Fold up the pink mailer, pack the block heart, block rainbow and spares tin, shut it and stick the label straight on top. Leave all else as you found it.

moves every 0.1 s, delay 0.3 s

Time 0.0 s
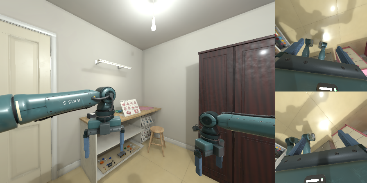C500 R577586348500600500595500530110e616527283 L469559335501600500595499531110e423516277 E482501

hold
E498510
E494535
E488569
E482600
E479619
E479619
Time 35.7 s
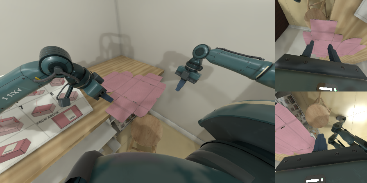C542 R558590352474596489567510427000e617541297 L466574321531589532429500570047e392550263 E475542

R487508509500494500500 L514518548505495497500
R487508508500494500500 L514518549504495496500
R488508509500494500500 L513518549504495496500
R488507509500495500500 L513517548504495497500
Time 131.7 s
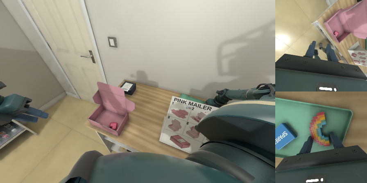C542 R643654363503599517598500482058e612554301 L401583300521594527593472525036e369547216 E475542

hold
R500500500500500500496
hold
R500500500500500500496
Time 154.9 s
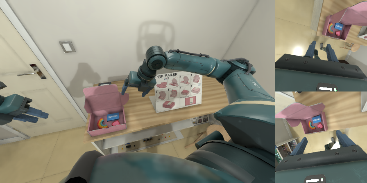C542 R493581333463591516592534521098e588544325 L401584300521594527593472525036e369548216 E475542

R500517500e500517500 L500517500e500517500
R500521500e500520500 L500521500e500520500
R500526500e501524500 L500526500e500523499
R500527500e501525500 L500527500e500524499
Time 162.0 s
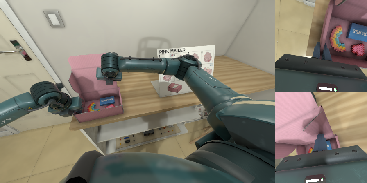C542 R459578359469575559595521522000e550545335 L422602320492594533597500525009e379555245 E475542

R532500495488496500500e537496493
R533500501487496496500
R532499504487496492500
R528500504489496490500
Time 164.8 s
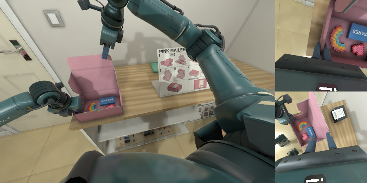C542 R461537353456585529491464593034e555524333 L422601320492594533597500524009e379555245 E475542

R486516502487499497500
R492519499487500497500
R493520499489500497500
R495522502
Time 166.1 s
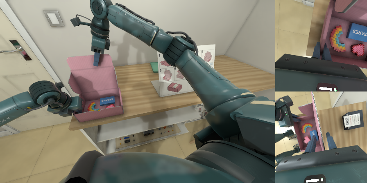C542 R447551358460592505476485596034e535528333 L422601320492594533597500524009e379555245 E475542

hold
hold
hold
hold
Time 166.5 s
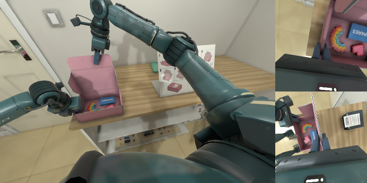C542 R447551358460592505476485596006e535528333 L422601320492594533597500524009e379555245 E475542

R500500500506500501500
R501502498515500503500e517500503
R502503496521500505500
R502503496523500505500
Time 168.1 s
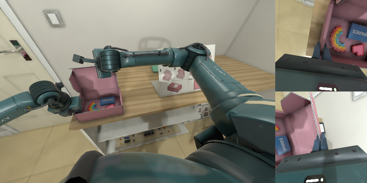C542 R447555358443539572490409541002e552535335 L422601320492594533597500524009e379554245 E475542

R497518520520501505500
R497519520521501505500
R498516515516501504500
hold
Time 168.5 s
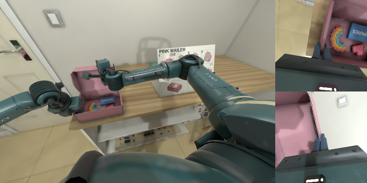C542 R445559366441509580498401510002e552544335 L422601320492594533597500524009e379554245 E475542

R501505502500501500500
Re497498500
hold
hold
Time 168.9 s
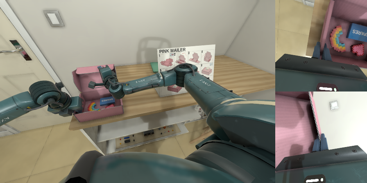C542 R444563370440491580502400491002e550553334 L422601320492594533597500524009e379554245 E475542

hold
R504496492490502498540 L500500500500501501519
R507489482482501496540
R508485474478501495540 L500500500500500500500
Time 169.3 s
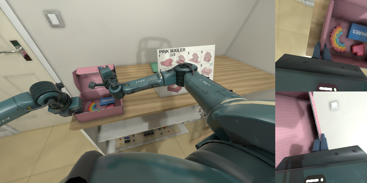C542 R444564370440491580502400491002e550552334 L422601320492594533597500524009e379554245 E475542

R507484473478501494532e501473502 L501498499
R506484470478500494500e499473502 L501486495
R507484468479500495500e499475500 L502473491e498495498
R509482465483500496500 L503465489e496487497
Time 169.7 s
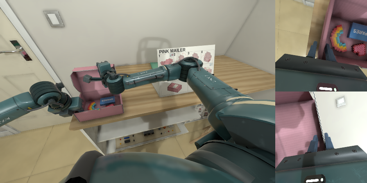C542 R447559362442514580497401515028e552547335 L422601320492594533597500524028e379554245 E475542

R508479466487500496500 L501468488500500499500e495484495
R502474479489500497500 L487480492499500495500
R495470494489500497500 L473493495497501489500
R489467507489500497500 L465500496496501486500
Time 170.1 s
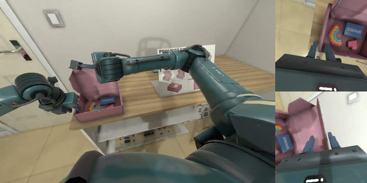C542 R450553350443537574491408539046e552536335 L423592317492594533597500524028e378551244 E475542

R487468514488500497500 L464501496496501486500
R490481518485500497500 L465500497497500487500
R493497519482500496500 L467500497497500488500
R494508519480500495500 L479500498498500492500
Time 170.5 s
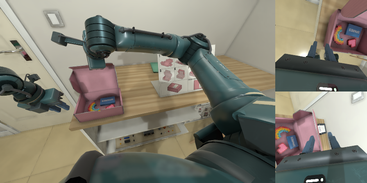C542 R448539347445553565486418555046e548528334 L412587314507595530596486523028e374549235 E475542

R495512518479500495500
R496513518479500496500
R496512517481500496500 L500500500500500500500
R497508510488500497500
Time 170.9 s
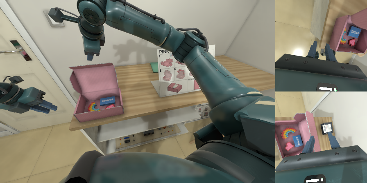C542 R444538355450572548481437575046e543525334 L401586313521594527593472523028e372550227 E475542

hold
hold
hold
R500500501500500500500
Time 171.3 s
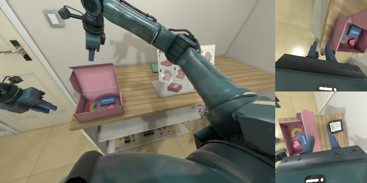C542 R443542360454583531478456587046e537527333 L401587313521594527593472523028e371550227 E475542

hold
R500505502496500499500
R500514504489500498500
R501520499486500497500
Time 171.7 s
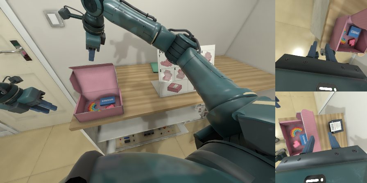C542 R443542360454583531478456587046e537527333 L401586313521594527593472523028e371550227 E475542

R503521486488500497500
R506521476492500498500
R507521473494500498500
R507522473e512511503
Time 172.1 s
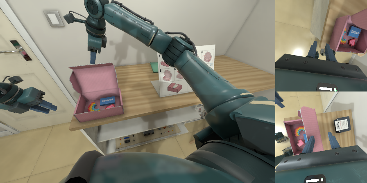C542 R443547361456588520477468592046e534529333 L401587313521594527593472523028e371550227 E475542

R507520474501500500500e514508503
R507520474504500501500
R507520475505500501500
R506521476505500500500
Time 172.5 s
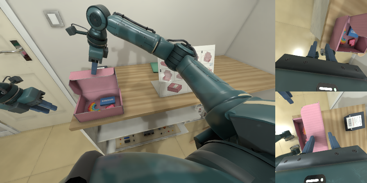C542 R446557349459590512477477595046e538534334 L401587313521594527593472523028e371550227 E475542

R506520478507500501500
R505520482511500502500
R504520487515500503500
R503521489517500504500
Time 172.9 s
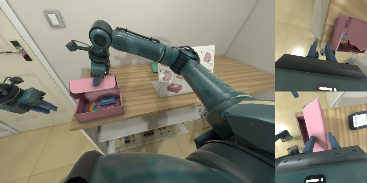C542 R449565338457588519477469593046e544538335 L401587313521594527593472523028e371550227 E475542

R503521490518500504500
R502522490518500504500
R502524491518500504500e495509499
R502526491517500503500
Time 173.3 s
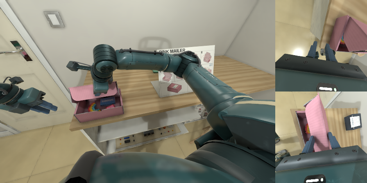C542 R451572331452579537480449583047e547542335 L401587313521594527593472523028e371550227 E475542

R502527492515501503500
R501521494511500503497
R500512498505500501496
hold
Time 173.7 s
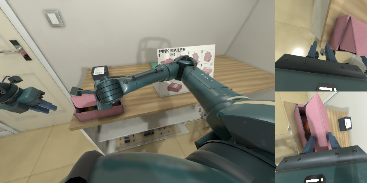C542 R452581327448565556483428568047e546545335 L401586313521594527593472523028e371550227 E475542

R500501501500500500503
R500500501500500500500
hold
R499500501500500500497
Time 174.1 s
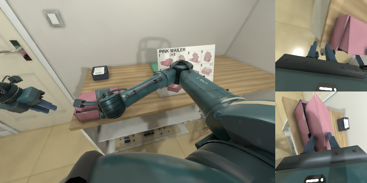C542 R452586325447560560485423563044e544550335 L401586313521594527593472523028e371550227 E475542

hold
hold
R500501500
R500501500499500499500
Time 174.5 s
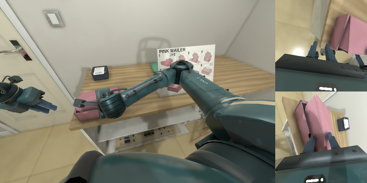C542 R452585326446559560485423563044e544550335 L401586313521594527593472523028e371550227 E475542

R500503501493500498500
R501503502487499497500
R501503500484499496503
R501502498483499496500
R500502497483500496500
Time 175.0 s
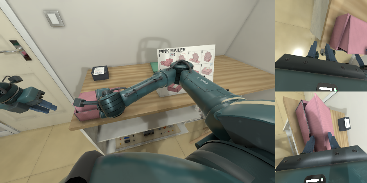C542 R452586325447561559484425564044e545549335 L401586313521594527593472523028e371550227 E475542

R500503496483500496500
R500505496483500495500
R501508496484500496500
R501511497486500497500
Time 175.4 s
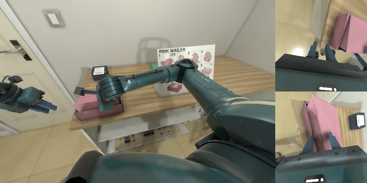C542 R453587325450576542480442579047e548548335 L401586313521594527593472523028e371550227 E475542

R501514498489500498500
R500515499493500498500
R500516499495500498500e499505499
R500510499e500501500
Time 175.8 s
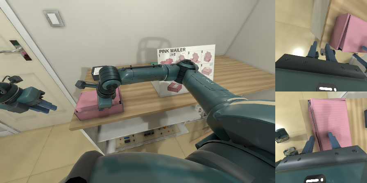C542 R453589324455586523477464590047e549550335 L401586313521594527593472523028e371550227 E475542

hold
R500505500
hold
hold
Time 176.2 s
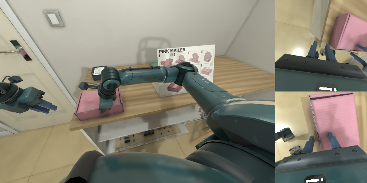C542 R453594323457589515476473593047e549552335 L401586313521594527593472523028e371550227 E475542

R500482499499500499483
R499462503501500499500
R492463524510501501500
R487480545518503502500
R483491556523504502500
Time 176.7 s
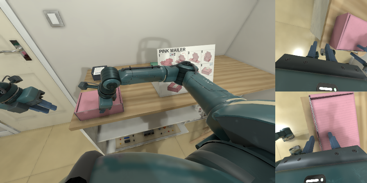C542 R453592323458590514476474594042e549550335 L401586313521594527593472523028e371550227 E475542

R482492559525503503500e490491500
R482491560526503503500 Le500499500
R482490559526504503500
R482490558526504503500
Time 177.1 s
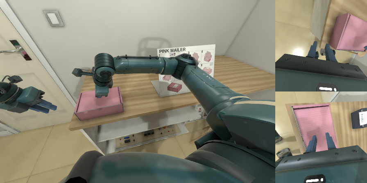C542 R449581336457585531479458588030e545544335 L401586313521594527593472523028e371550227 E475542

R482492558526504503500
R483490558526503503500
R483492555524503503500
R482509549517502502500
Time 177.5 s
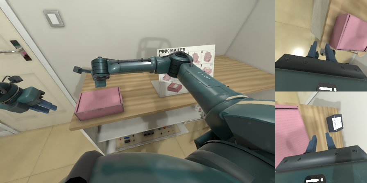C542 R440578364457563564486425564030e539542335 L401586313521594527593472523028e371550227 E475542

R483525538
R490522522
hold
hold
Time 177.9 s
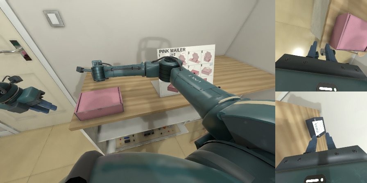C542 R433577387458538582491408538030e530547333 L401586313521594527593473523028e371550227 E475542

hold
R493517512
R487530523
R488525522
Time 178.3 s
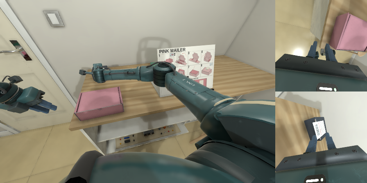C542 R431582392458537583491407537030e526550331 L401586313521594527593472523028e371550227 E475542

R491510516
R493502513
R494502512
R496502507
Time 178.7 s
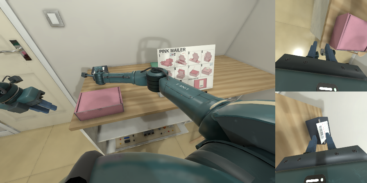C542 R427591399458537583491407537030e519555327 L401586313521594527593472523028e372550227 E475542

R499501502
hold
hold
R500498499500500500470
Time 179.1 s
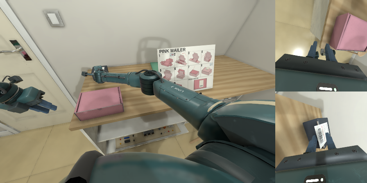C542 R424591404458537583491407537030e513555324 L401586313521594527593472523028e371550227 E475542

R500497499
R501496499
R501497499
hold
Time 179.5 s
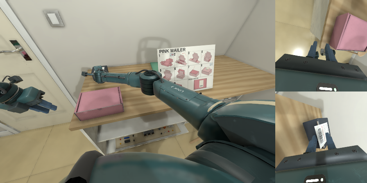C542 R424591404458537583491407537030e513555324 L401586313521594527593472523028e371550227 E475542

R500499500
Re501497500
hold
hold
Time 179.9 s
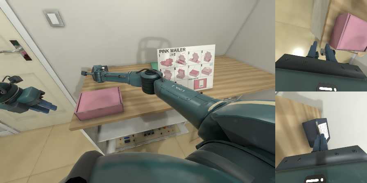C542 R425590403458537583490407537000e514555325 L401586313521594527593472523028e371550227 E475542

hold
R503493494
R506486487
R510478480
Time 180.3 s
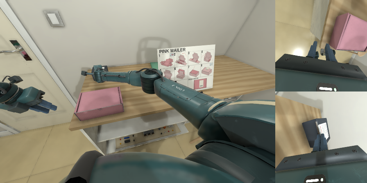C542 R425590403458537583491407537000e514554325 L401586313521594527593472523028e371550227 E475542

R513475475
R516471468e528481513
R519469462
R520469457
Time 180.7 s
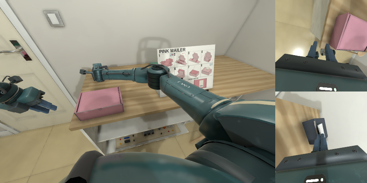C542 R427585398458537583491407537000e520551329 L401586313521594527593472523028e371550227 E475542

R519473456
R517484452
R515495447499500499500e510493502
R514500444498499499500
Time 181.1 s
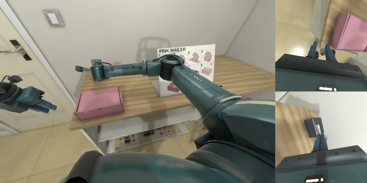C542 R435572383458537583491407536000e533544333 L401586313521594527593472523028e371550227 E475542

R514500444498499499500
R514501445498500499500
R513502446498500499500
R511508453e488502498
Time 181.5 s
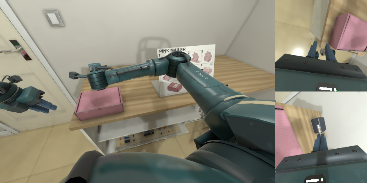C542 R442568358457538582490408538000e538541334 L401586313521594527593472523028e371550227 E475542

R508513464499499500500e490505498
R504510480
R501504493499500500500
hold
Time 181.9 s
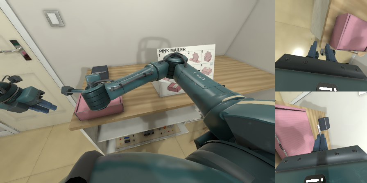C542 R448569338457540581489409540000e535542334 L401586313521594527593472523028e371550227 E475542

hold
R500508500 L514496515495502495472
R500516500 L528492529489504490500
R501520498 L536491536486505489500
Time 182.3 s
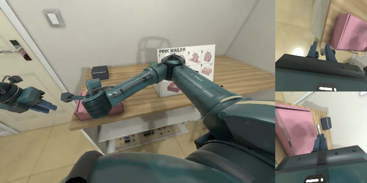C542 R448572334457541580489409541000e534544334 L401586313521594527593472523028e371550227 E475542

R502518494 L535491535487504489500
R502516491 L536495534492503490500
R503517491 L537501534496502491500
R502517492 L538506533500501492500
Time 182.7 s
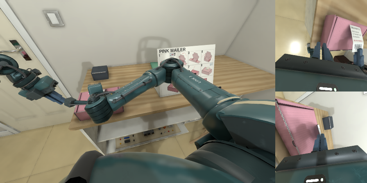C542 R448578333457541580489409541000e533547333 L412583324535593511590464523004e378549244 E475542

R502517493 L536508530502500493500
R501511497 L523506519502499495500
L508502507501499498500
R500500500500501499500
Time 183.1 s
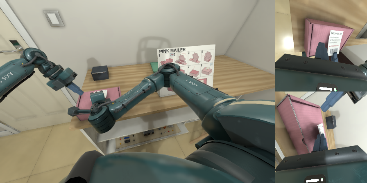C542 R449585330456541580489409541000e532551332 L427584339547588505585453523000e391549262 E475542

hold
R500499500500500500500
L502500501
R500500500 L515501505501500498500
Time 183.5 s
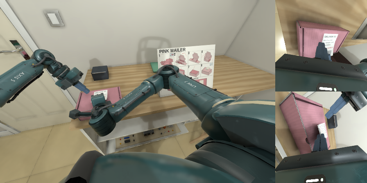C542 R450587329457541580489409541000e532553332 L431585342550587506584450523000e395551266 E475542

L528503509501500495500
L536507510501500494500
L534510510502500494500
L521514506
